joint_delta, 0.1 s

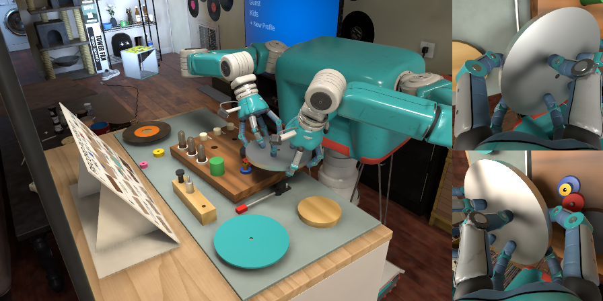R joints 97 36 -62 101 -83 67 47, 434 62 124, 6 55 -84, -76 -52 -39, 56, tips 0 -33 123, 35 0 123, 0 36 124, -33 0 123. L joints 88 67 -57 109 -65 80 13, 442 163 125, -3 -42 -91, 65 -70 30, 73, tips 0 42 123, 43 0 123, 0 -44 123, -43 0 123. Torso joints 276. Base. Camera 1015 682 584, -52 -70 -49, -78 62 -6

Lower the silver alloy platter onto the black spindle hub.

R485572522558532512488485t500501501i495500499m500493499r499500501 L543438486496486491566485t500500500i494500500m500509499r501500500
